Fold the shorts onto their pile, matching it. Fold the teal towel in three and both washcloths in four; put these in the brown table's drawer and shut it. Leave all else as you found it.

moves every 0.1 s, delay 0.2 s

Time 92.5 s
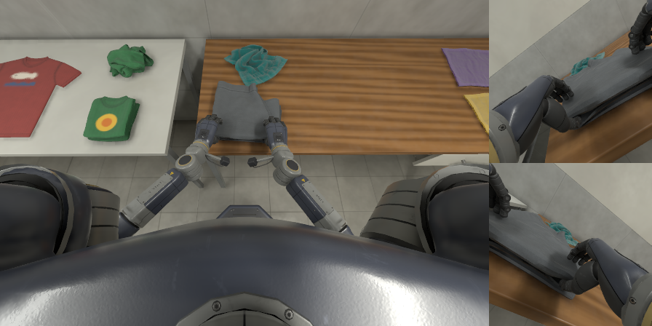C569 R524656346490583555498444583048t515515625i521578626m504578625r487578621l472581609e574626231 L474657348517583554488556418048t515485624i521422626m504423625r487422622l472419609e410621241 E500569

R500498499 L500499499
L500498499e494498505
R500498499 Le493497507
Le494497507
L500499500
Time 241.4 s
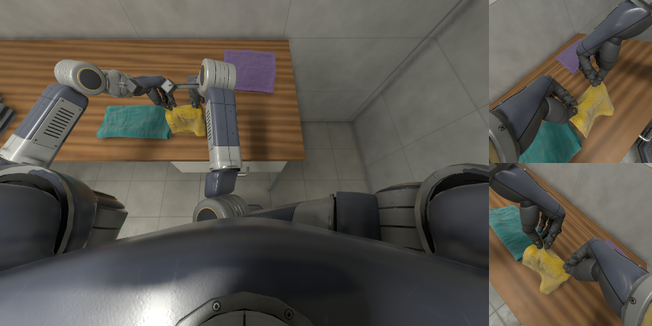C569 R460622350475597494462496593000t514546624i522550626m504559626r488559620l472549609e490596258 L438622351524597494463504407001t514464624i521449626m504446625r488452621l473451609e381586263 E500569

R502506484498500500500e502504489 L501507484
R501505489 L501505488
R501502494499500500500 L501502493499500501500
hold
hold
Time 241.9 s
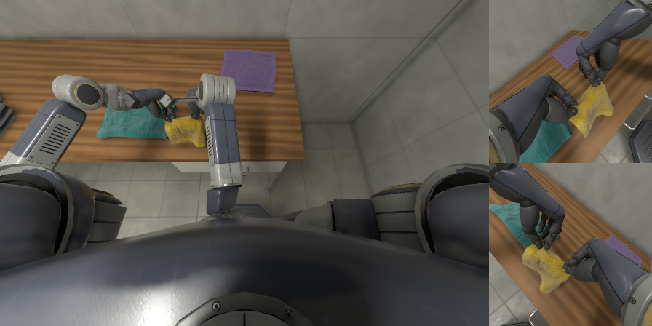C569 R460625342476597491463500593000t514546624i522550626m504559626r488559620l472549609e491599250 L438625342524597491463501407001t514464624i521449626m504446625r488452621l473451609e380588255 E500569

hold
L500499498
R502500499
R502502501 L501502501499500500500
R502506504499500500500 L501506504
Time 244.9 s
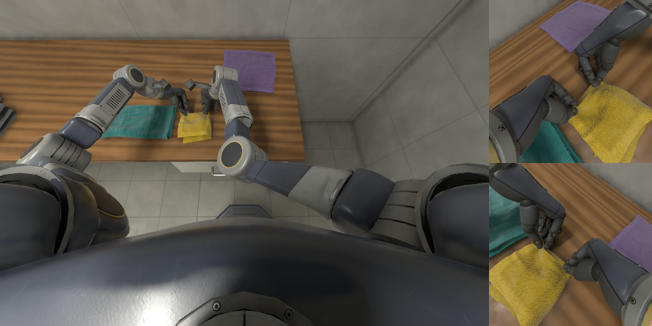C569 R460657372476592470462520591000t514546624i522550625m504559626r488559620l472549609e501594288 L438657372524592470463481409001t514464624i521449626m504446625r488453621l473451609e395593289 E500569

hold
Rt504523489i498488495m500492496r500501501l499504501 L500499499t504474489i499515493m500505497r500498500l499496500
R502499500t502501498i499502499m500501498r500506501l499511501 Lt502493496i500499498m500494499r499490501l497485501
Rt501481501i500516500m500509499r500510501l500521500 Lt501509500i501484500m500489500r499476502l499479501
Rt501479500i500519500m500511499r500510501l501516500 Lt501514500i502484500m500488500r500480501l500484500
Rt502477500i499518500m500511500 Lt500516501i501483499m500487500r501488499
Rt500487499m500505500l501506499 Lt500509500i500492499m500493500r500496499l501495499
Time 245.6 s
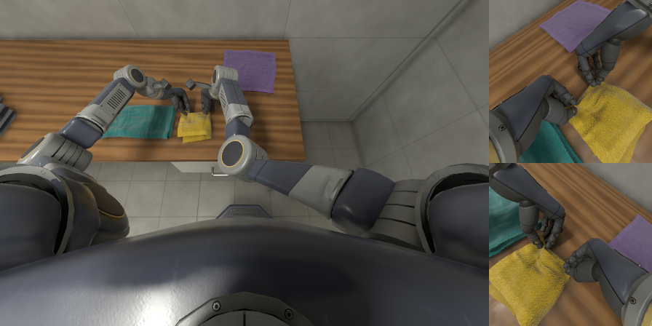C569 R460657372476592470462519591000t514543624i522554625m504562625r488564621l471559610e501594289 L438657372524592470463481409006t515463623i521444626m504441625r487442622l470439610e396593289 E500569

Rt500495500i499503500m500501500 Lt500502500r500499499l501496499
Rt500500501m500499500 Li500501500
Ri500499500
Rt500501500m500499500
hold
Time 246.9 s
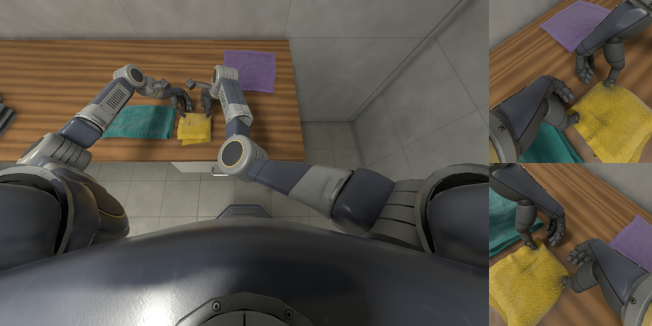C569 R460657372476592470463519591032t515523624i521570626m504570625r488570622l472572609e501594289 L438657372524592470463481409032t515476624i521430625m504430625r488429621l472428609e396593289 E500569

R501499499
hold
hold
L501498499
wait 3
R501492500501500500500e497494501 L501493500501500501500
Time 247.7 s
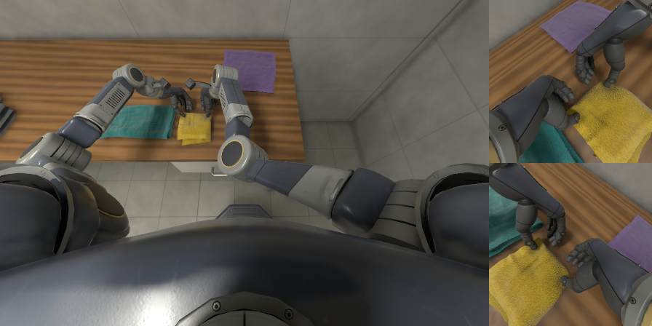C569 R460657372476592470463519591032t515523624i521570626m504570625r488570622l472572609e501594289 L438656372524592470463481409032t515476624i521430625m504430625r488429621l472428609e395593289 E500569

R501485502502500500500 L500486502502500501500
R502480502503501500500 L499480502503500501500e494491500
R505479500504502499500 L498478500504499501500e491490496
R507478497506503497500 L495478497506496503500
R510480494508505495500 L491480494508494504500
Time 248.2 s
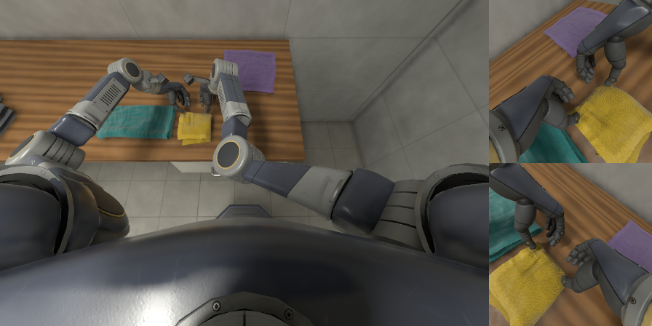C569 R460650373476594474464516592032t515523624i521570626m504570625r488570622l472572609e499592287 L438650373523594474463484409032t515476624i521430625m504430625r488429621l472428609e394591289 E500569

R514483490508506495500 L488482490508494505500
R518484487507506495500 L484484487507494505500
R520487486507506496500 L483487486507495504500
R519490486506505497500 L484489486506496504500e489497476
R516493488504503497500 L486493487504496503500e492497481
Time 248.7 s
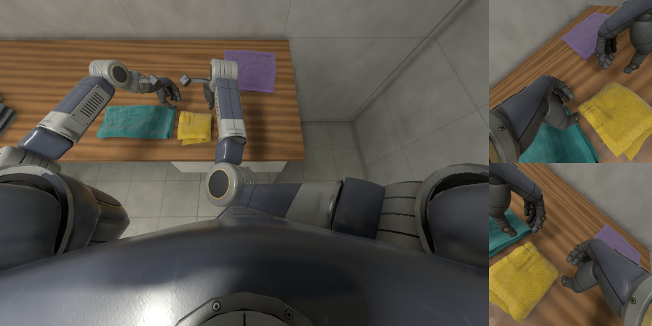C569 R468641370483598490474506596032t515523624i521570626m504570625r488570622l472572609e494596275 L430641370517598490474494404032t515476624i521430625m504430625r488429621l472428609e386588279 E500569

R513495490503502497500 L489495490503497502500
R508498494 L495498494502499501500
hold
R500500499500500500500
hold
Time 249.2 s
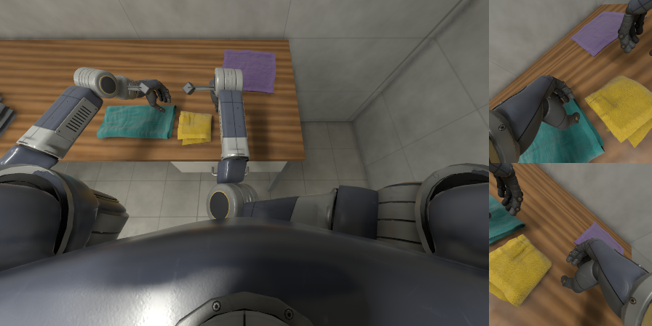C569 R474638365486599497479500598032t515523624i521570626m504570625r488570622l472572609e495601266 L424638365514599497479500402032t515476624i521430625m504430625r488429621l472428609e382587269 E500569

R501499499
B507499500
B518498500
B531497501
B540496501
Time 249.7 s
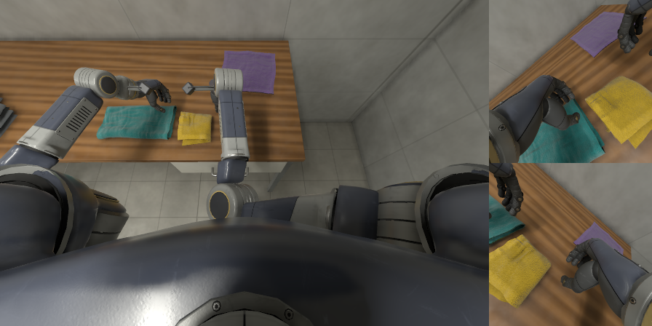C568 R474638366487599497479500598032t515523624i521570626m504570625r488570622l472572609e495602266 L424638366514599497479500402032t515476624i521430625m504430625r488429621l472428609e382587269 E500569

B546494500
B547494500
L501498498 B544495500
B538496500
B528497501
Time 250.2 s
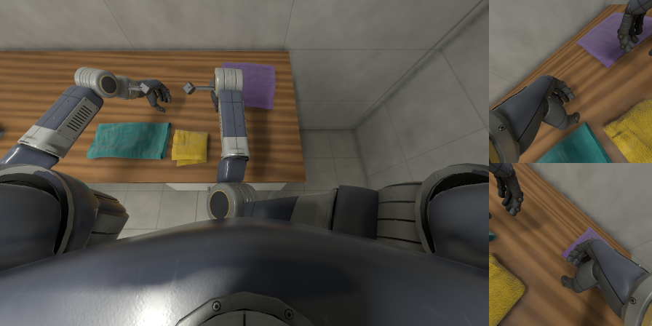C569 R474639365486599497479501598032t515523624i521570626m504570625r488570622l472572609e495601262 L424638365514599497479500402032t515476624i521430625m504430625r488429621l472428609e382587265 E500569

B516498501
hold
hold
hold
hold
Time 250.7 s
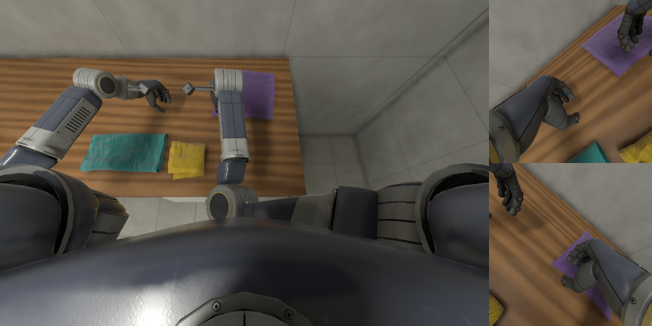C569 R474638364486599497479500598032t515523624i521570626m504570625r488570622l472572609e495601264 L424638364514599497479500402032t515476624i521430625m504430625r488429621l472428609e382587267 E500569

hold
hold
hold
hold
hold
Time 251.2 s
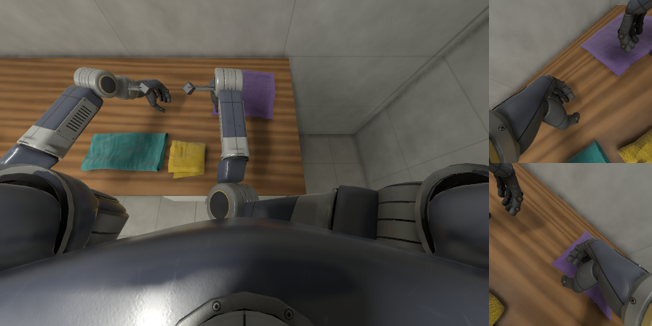C569 R474638365486599497479500598032t515523624i521570626m504570625r488570622l472572609e495601265 L424638365514599497479500402032t515476624i521430625m504430625r488429621l472428609e382587268 E500569

hold
R510500506500501500500t500495500i500505500m500505500r500505500l500506500 L510499506t500505500i500495500m500495500r500495500l500495500
R521500513 L520500513
R530500518500502500500 L529500518500499501500
R535500521501503500500 L533500521l500498500
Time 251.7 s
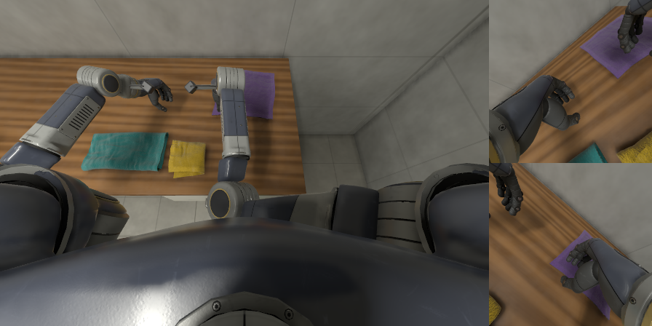C569 R477638367487599497480500598036t515521624i521572626m504572625r488573622l472575609e495601267 L427638367514599497479500402036t515478624i521428625m504427625r488427621l472425609e383587270 E500569

R536500522501503499500 L534500522501499501500e514498532
R534500521501502499500 L533500522e515497531
R532501520501502500500 L532501521501499500500e517498530
R531502519501503500500 L530501520501499500500
R530502518500503499500e508494521 L528501519501499501500
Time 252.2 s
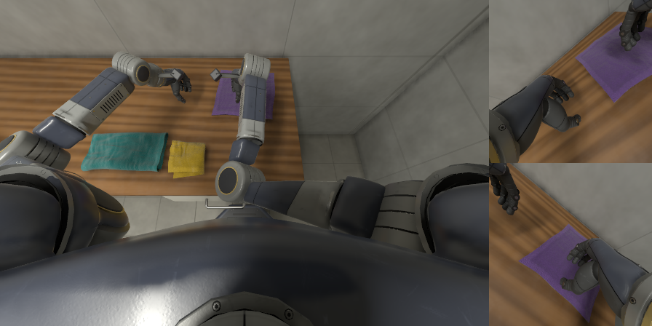C569 R495639379488599498484500599042t515519624i521575626m504575625r488575622l472578609e499601277 L444639379513599497480500402041t515481624i521425625m504425625r488425621l472422609e389586286 E500569

R529502518500503499500e508493520 L528502519501499501500
R526503517501503500500 L526503518
R525504515501503500500 L524504517501499501500
R524504514501503499500 L523504517
R522504513501503499500 L522504517
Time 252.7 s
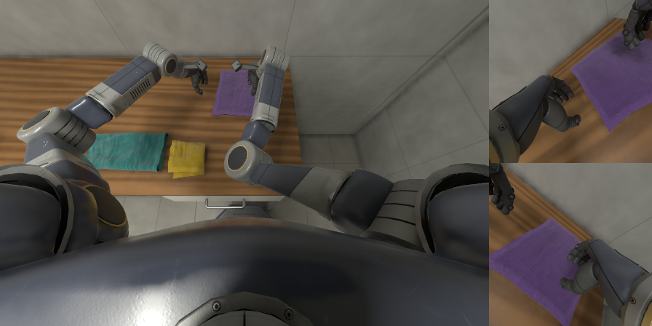C569 R510641389488599500490499599042t515519624i521575626m504575625r488575622l472578609e504599288 L459641390512599498482500402041t515481624i521425625m504425625r488425621l472422609e400586300 E500569

R521505512 L521504516501499501500
R520506512501503500500 L520506514
R518510511501504499500 L518510514501499501500
R515514510500504499500 L516514513e524500513
R512519507500504499500 L513519511501500501500e523502510
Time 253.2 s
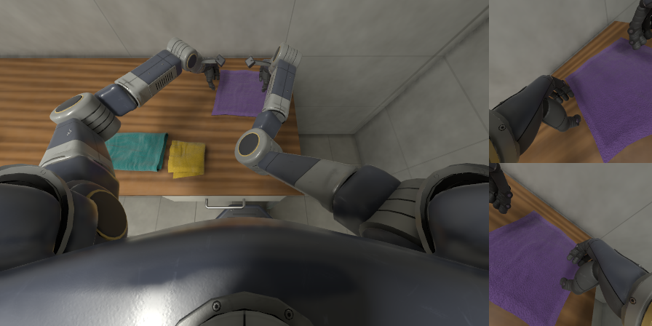C569 R522644397489599501495498600042t515519624i521575626m504575625r488575622l472578609e510598295 L470644400510599499484501401041t515481624i521425625m504425625r488425621l472422609e413586310 E500569

R510522505501504499500 L510521510e523505507
R508520504 L508519506
R505514502500502500500 L506514504
R503507500 L503507501
L500501499
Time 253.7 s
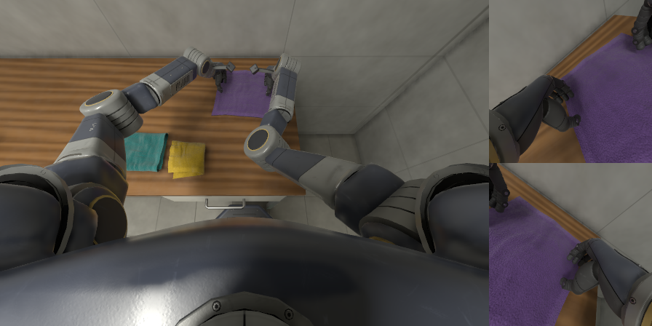C569 R527655401491600502501498600042t515519624i521575626m504575625r488575622l472578609e515600298 L476655406509600500484501401041t515481624i521425625m504425625r488425621l472422609e424588314 E500569

hold
hold
R501501499 L501501499
R502503499 L502503499
R503505499 L502505498
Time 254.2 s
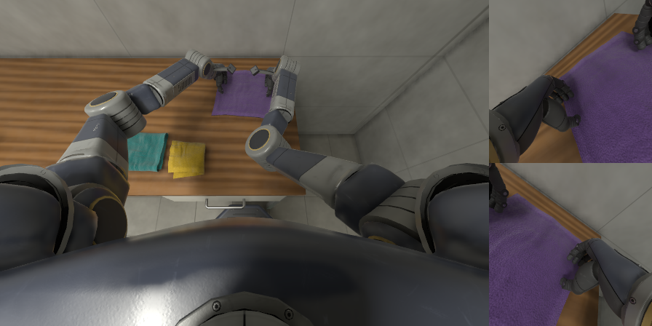C569 R528656401491600502502498600042t515519624i521575626m504575625r488575622l472578609e516601299 L476656406509600500484502401041t515481624i521425625m504425625r488425621l472422609e426588315 E500569

R503507498 L502506498
R502507498 L501507498
R501507499 L500507498
R500505499 L500505498
R500503499 L501503499
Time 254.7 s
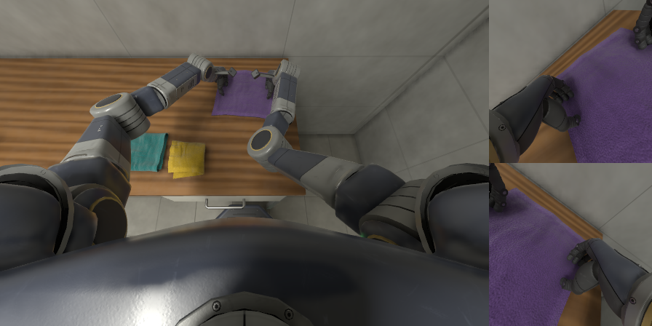C569 R529660401491600502502498600042t515519624i521575626m504575625r488575622l472578609e517602299 L477660406509600500484501401041t515481624i521425625m504425625r488425621l472422609e428590315 E500569

Lm500500501
R500503499m500501501 Lt500500501
hold
Lt500500501
Rt500504501i500495500m500497501r500496500l500495500 L500503498t500496500i500503500m500504500r500504500l500505500
Rt500505500m500495500r500495500l500494500 Lt500494500m500505500r500505500l500506500
Ri500494500r500495500l500494500 Li500504501
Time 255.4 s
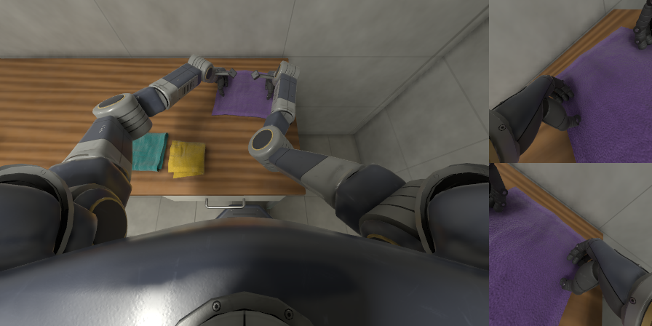C569 R529661402491600502502498600042t515518624i521575626m504575625r488575622l472578609e518602300 L477661407509600500484502401041t515481625i521425625m504425625r488425621l472422609e429590315 E500569

Rt500506500i500494500m500495500r500495500l500494500 Lt500494499i500503500m500505500r500505500l500505500
Ri500494500m500495500r500495500l500495500 Lt500494499i500504500m500505500r500505500l500505500
Rt500505500i500494500r500495500l500495500 Li500505500r500505500l500505500
Rt500506500i500494500m500495501r500495500l500495500 Lt500496500m500505500r500505500l500505500
Rt500507500i500494500m500496501r500495500l500495500 Lt500497500i500504500m500504500r500505500l500505500
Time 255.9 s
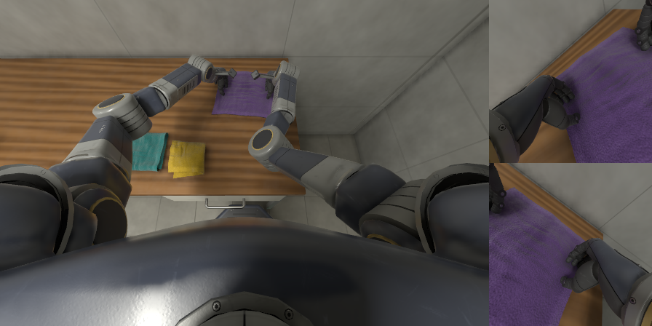C569 R529661402491600502502498600031t515522625i521567626m504568625r488568622l472569609e518602300 L477661407509600500484502401030t515476624i521430625m504431625r488432621l472431609e429590315 E500569

Ri500493499m500495500r500495500l500495500 Lt500496500i500505500m500504500r500505500l500505500
Rt500507500i500493500m500495500r500494500l500495500 Lt500496500i500505500m500504500r500505500l500505500
Rt500507500i500494500m500495500r500494500l500496500 Lt500495500i500505500m500504500r500505500l500505500
Rt500508499i500494500m500495500r500494500l501496500 Lt500495500i500506500m500504501r500505500l500505500
Rt500508499i500493499m500495500r500494500l501496500 Lt500495500i500506500m500504501r500505500l501505500
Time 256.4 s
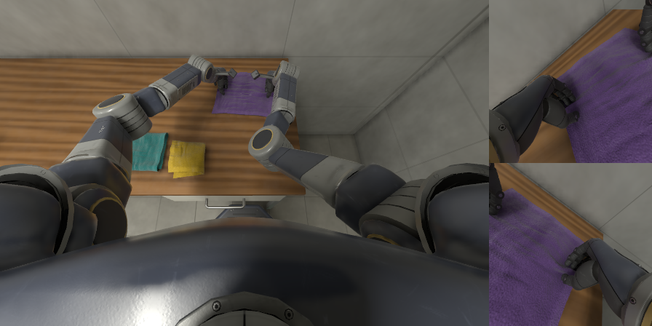C569 R529661402491600502502498600017t515528625i521558626m504561625r488561622l472562609e518602300 L477661407509600500484502401021t515473624i521437626m504437625r488439622l472438609e429590315 E500569

Rt500508499i500493499m500495500r500494500l500496500 Lt500494500i500506500m500504501r500505500l501505500
Rt500503499i500493498m500495500r500494500l500496500 Lt500494500i500506500m500505500r500505500l500505500
Rm500497500r500494499l500496500 Lt500493500i500506500m500505500r500505500l500505500
Rt501517495i499492497m500496498r500495499l500493500 Lt500492499i499507499m500506499r500506500l500505500
Rt502529490i498487495m500494497 Lt500497499i499508498m500506500r500506500
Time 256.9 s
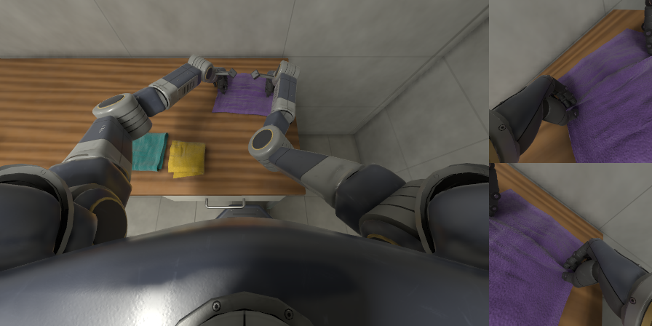C569 R528661402491600502502498600007t515532626i522552626m504556626r488552622l472555609e518602300 L477661407509600500484502401009t515468625i522444626m504443626r488446622l472446609e429590315 E500569

Rt504538484i497482492m500492496 Lm500504499
Lt501483495i499509497m500504498
Rt503536483i497481491 Lt502470489i499514494m500506496
Rm501492497 Lt504461483i498518491m501509495
Rt503536483
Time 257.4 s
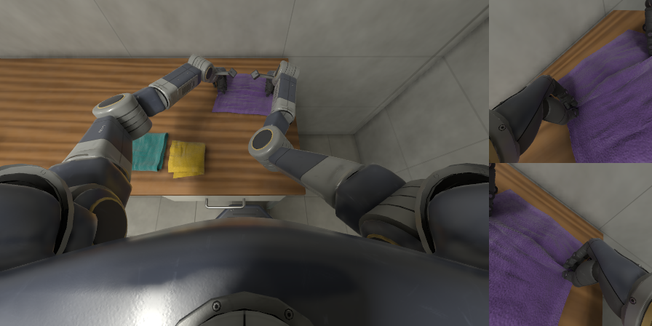C569 R528661402491600502502498600002t516535625i522550626m503553624r488547621l472549609e518602300 L477660407509600501484502401005t515468625i521450626m504447626r487453622l472451609e429590315 E500569

Li495519491m501510495
Lt503465483
hold
hold
hold
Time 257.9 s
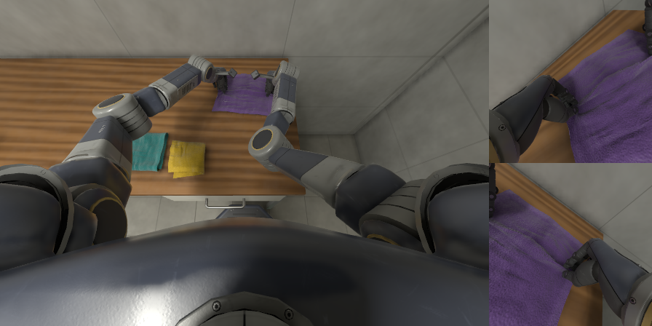C569 R528661402491600502502498600002t516535625i522551626m504553624r488547621l472549609e518602300 L477660407510600500484502401000t516463625i522448626m504446626r487453622l472451609e429590315 E500569

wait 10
R501496498500500499500e496498500 L499496498501500501500
R501488498501500499500e493497498 L499488498
R501478498503500500500i497480491e492496497 L499478498502500500500
R501469498504500500500t503536483m501492496 L499470498503500500500
R500467497503500500500 L500468497504500500500
R501469497503500500500 L500469497504500500500e489489501
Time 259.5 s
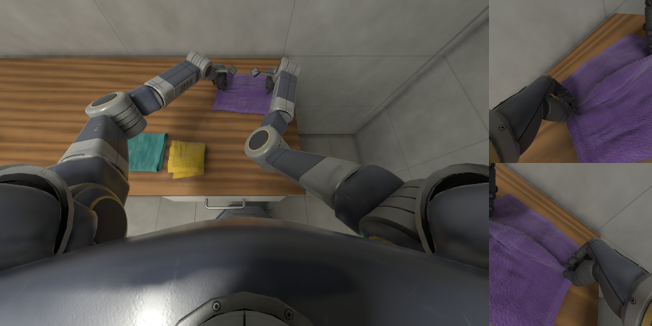C569 R529655401492600504502496600001t516535625i522551626m504552625r488547621l472549609e515601297 L477655406509600502484504401000t516462625i522448626m504446626r487453622l472451609e425589314 E500569

R501471498503499500500 L500470497503498500500e489487501
R501472498503497500500 L500471495503497500500e490489500
R501472495504496499500 L500472490503497500500
R501472493504496500500 L500472487504497500500
R500475492503497500500 L500475485504497500500
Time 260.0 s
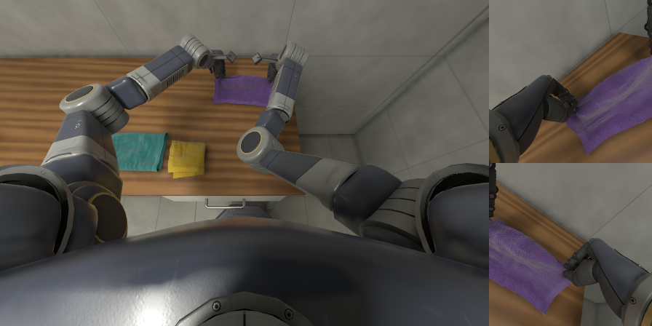C569 R529639401492599510500490599001t516535625i522551626m504552625r488547621l472549609e511598296 L477638405509599509486510401000t516462625i522448626m504446626r487453622l472451609e418583314 E500569

R500478493503497500500 L500479486503497500500
R501484494502497500500 L500484488502498500500
R501489496502498500500 L500488491501499500500e495495499
R501494497
L500498498500499500500
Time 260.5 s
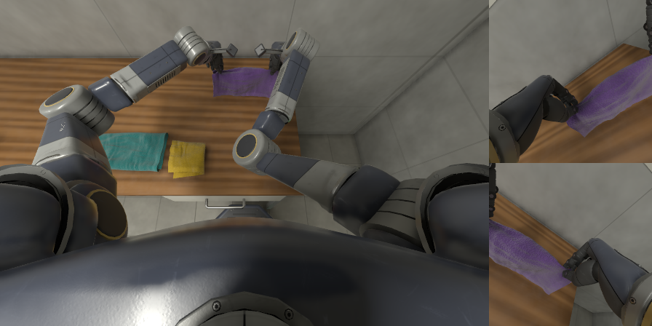C569 R528626398491598516494484598001t516535625i522551626m504552625r488547621l472549609e508598295 L476626399509598516492517402000t516462625i522447626m504446626r487453622l472451609e411581311 E500569

R501499499
hold
hold
hold
hold
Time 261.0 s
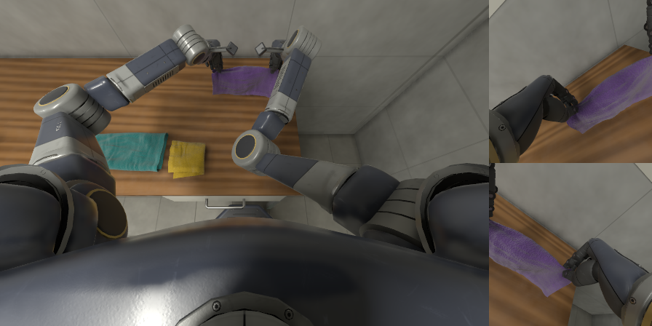C569 R528625397491598517493483598001t516535625i522551626m504552625r488547621l472549609e508598294 L476625398509598517493517402000t516462625i522447626m504446626r487453622l472451609e410580311 E500569

hold
hold
hold
hold
hold
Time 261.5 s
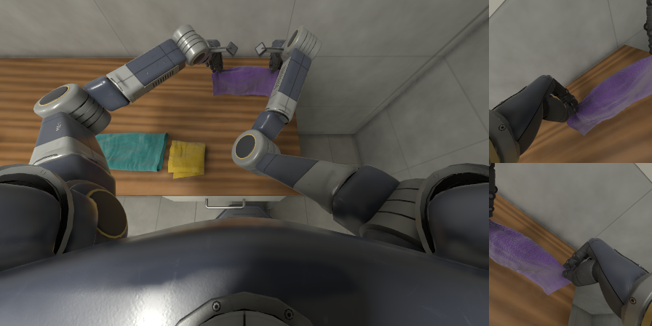C569 R528625398491598517493483598001t516535625i522551626m504552625r488547621l472549609e508598294 L476625398509598517493517402000t516462625i522447626m504446626r487453622l472451609e410580311 E500569

hold
hold
hold
hold
hold
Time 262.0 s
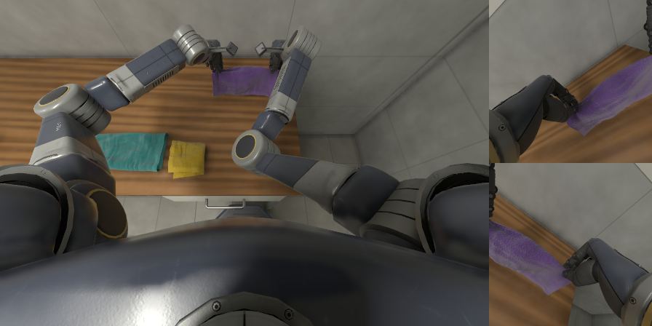C569 R528625398491598517493483598001t516535625i522551626m504552625r488547621l472549609e508598294 L476625398509598517493517402000t516462625i522447626m504446626r487453622l472451609e410580311 E500569

hold
hold
hold
hold
hold
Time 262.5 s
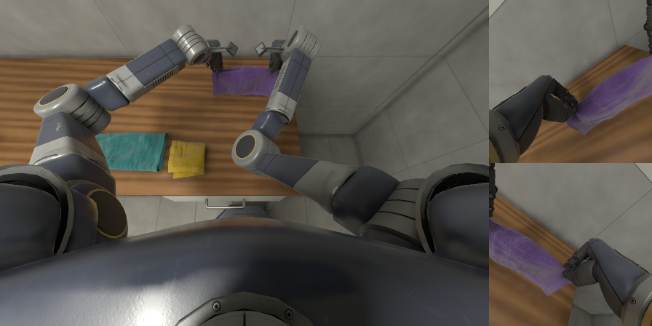C569 R528625398491598517493483598001t516535625i522551626m504552625r488547621l472549609e508598294 L476625398509598517493517402000t516462625i522447626m504446626r487453622l472451609e410580311 E500569

hold
hold
hold
hold
hold
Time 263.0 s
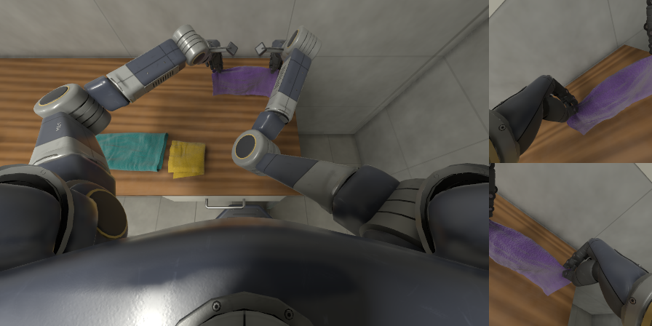C569 R528625398491598517493483598001t516535625i522551626m504552625r488547621l472549609e508598294 L476625398509598517493517402000t516462625i522447626m504446626r487453622l472451609e410580311 E500569

hold
hold
hold
hold
B495500500
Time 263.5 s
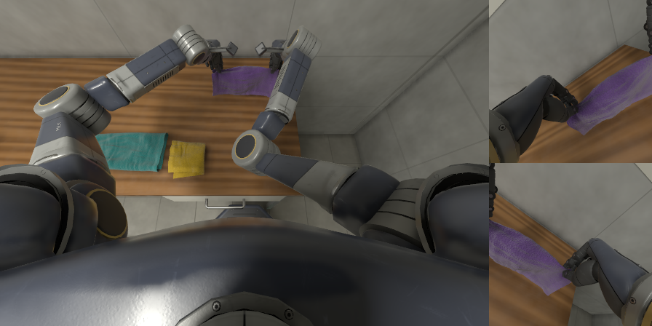C569 R528625398491598517494483598001t516535625i522551626m504552625r488547621l472549609e508598294 L476625398509598517493517402000t516462625i522447626m504446626r487453622l472451609e410580311 E500569

B484499500
B469498500
B457497499
B448496499
B443496500
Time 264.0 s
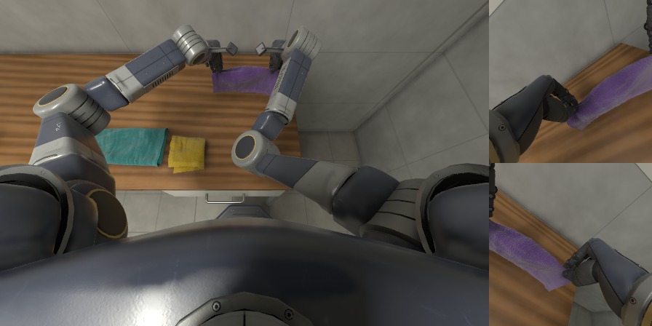C569 R528625396491598516493483598001t516535625i522551626m504552625r488547621l472549609e508598294 L476625396509598516493517402000t516462625i522447626m504446626r487453622l472451609e410580310 E500569

B442496500
B445496499
B453497499
B463498500
L500501501 B476498500
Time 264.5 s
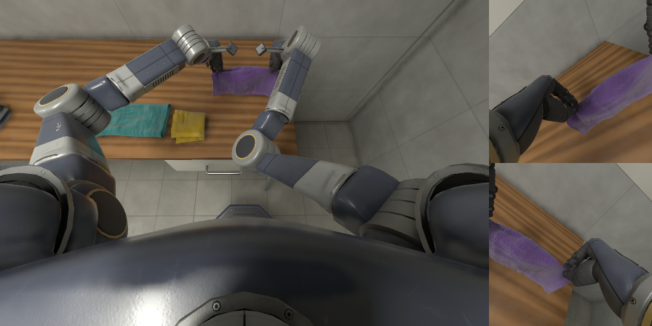C569 R528624398491598517493482598001t516535625i522551626m504552625r488547621l472549609e508598298 L476624398509598517493517402000t516462625i522447626m504446626r487453622l472451609e410580314 E500569

B490499500
hold
hold
hold
hold
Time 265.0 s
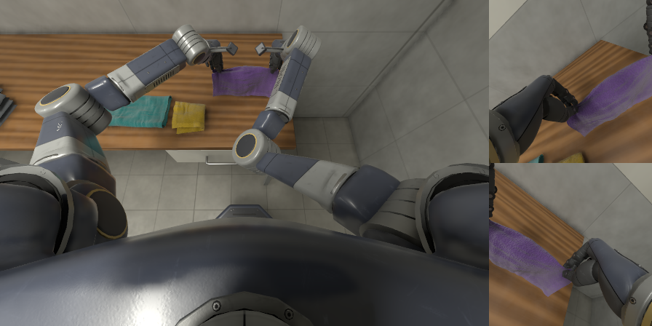C569 R528625398491598517494483598001t516535625i522551626m504552625r488547621l472549609e508598295 L476625398509598516493517402000t516462625i522447626m504446626r487453622l472451609e410580311 E500569

hold
hold
hold
hold
hold
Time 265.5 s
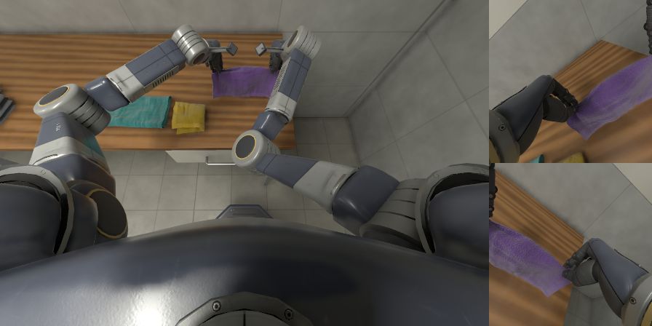C569 R528625398491598517493482598001t516535625i522551626m504552625r488547621l472549609e508598295 L476624398509598517493517402000t516462625i522447626m504446626r487453622l472451609e410580311 E500569

hold
hold
hold
hold
R500504496 L500504496
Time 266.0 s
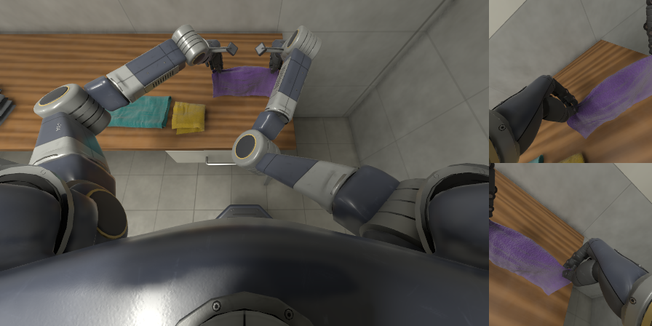C569 R528625398491598517494483598001t516535625i522551626m504552625r488547621l472549609e508598294 L476625398509598517493517402000t516462625i522447626m504446626r487453622l472451609e410580311 E500569

R500508493501500500500 L500508492501500500500
R500511489502500500500 L499511488502500500500
R500513485 L499513485502500500500
R501513483502499500500 L500513483502500500500
R501513483 L501513483
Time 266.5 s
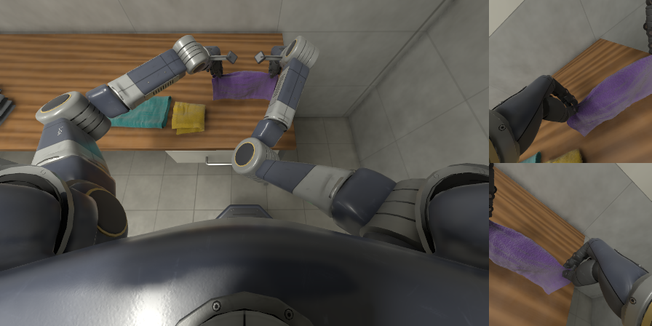C569 R528629394491598518494481598001t516535625i522551626m504553625r488547621l472549609e508601291 L476629394509598518493519402000t516462625i522447626m504446626r487453622l472451609e409583308 E500569

R501513482501500500500 L501513482501500500500e495510491
R501512481501500500500 L501512481502500501500e494509490
R501512481502500500500 L500512481
R501512482 L500512482501500500500
R501513482501500501500e503511481 L500512482502500500500
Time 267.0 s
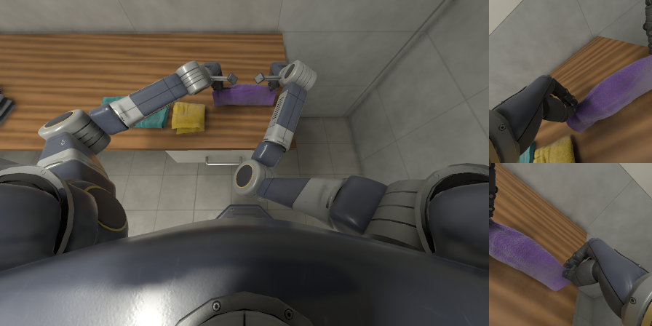C569 R528636385492597521493478597001t516536625i522551626m504553625r488547621l472549609e508609280 L476636385509597521493522403000t516462625i522447626m504446626r487453622l472451609e405590302 E500569

R501513482502500501500e504511480 L500513482
R501513482502500500500 L501513482501500500500
R501512482 L501512482502500500500
R501512482501500500500 L500512482
R501512482502500500500 L501512482502501500500
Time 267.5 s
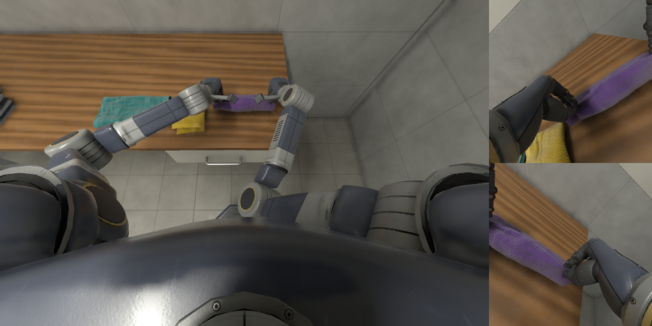C569 R528644375491597524493475597001t516536625i522551626m504553625r488547621l472549609e511617268 L476644376509597524493525403000t516462625i522447626m504446626r487453622l472451609e403598295 E500569

R501513482 L501513482e498510486
R501513481501500500500 L500512482501500501500e498509486
R501512481502500500500 L500512482501500501500e499510485
R500512482 L501512481502500500500e499510484
R501512482501499500500e512505479 L500512482
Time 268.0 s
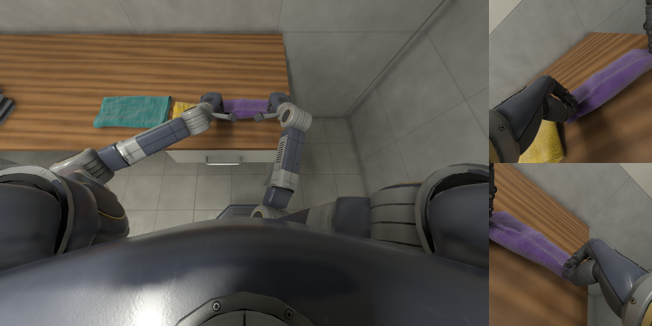C569 R528651366491596527494472596001t517536625i522551626m504553625r488547621l472549609e518623255 L476651366509596527493528404000t516462625i522447626m504446626r487453622l472451609e402605286 E500569

R501512482 L500511483501500500500
R501510484501500500500e500499482 L501510484501500500500
R501509486e490494486 L501509485
R500507488501500500500e489493490 L500507488501500500500
R500505491e492495493 L500505492
